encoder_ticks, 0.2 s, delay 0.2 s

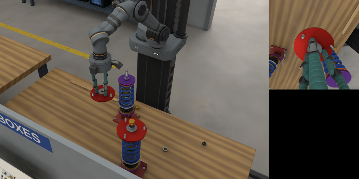R joints -46 58 37 77 -21 78 -8, 591 28 275, 1 1 -100, -43 -90 -1, 43. Torso joints 765. Base. Camera 1411 663 1159, -67 -37 -65, -50 87 2
1524,2705,2466,2923,1804,2933,1954,43,765,0,0,2048

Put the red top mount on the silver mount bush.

1547,2678,2333,2907,1729,3130,1713,37,767,0,0,2048
